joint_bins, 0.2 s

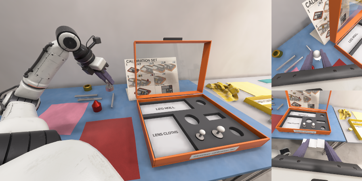R joints 55 76 -21 127 103 -76 2, 432 -220 184, 49 54 -68, 74 -67 0, 67. L joints 142 103 -97 124 83 -105 33, 362 505 185, 55 18 -82, 30 -95 -1, 31. Torso joints 244. Base. Head 45 30. Camera 134 64 398, 61 61 -50, 71 -71 0

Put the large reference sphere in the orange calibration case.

128 128 128 128 128 128 128 113 125 120 132 143 142 132 142 49 128 128 128 128 128 128
